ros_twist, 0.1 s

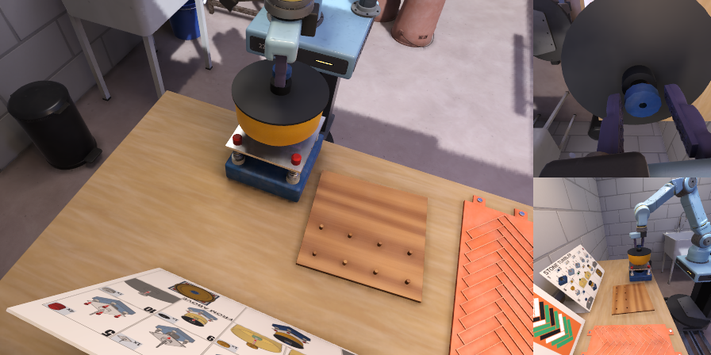R 552 131 249, 0 0 -100, 98 22 0, 39. Base. Camera 1016 275 605, -55 -19 -82, -37 93 3

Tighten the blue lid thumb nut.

twist: {linear: {x: 0.021, y: -0.028, z: -0.001}, angular: {x: 0.00, y: 0.00, z: 1.96}}
gripper: {position: 0.039}
cmd_vel: {linear: {x: 0.000, y: 0.000}, angular: {z: 0.00}}
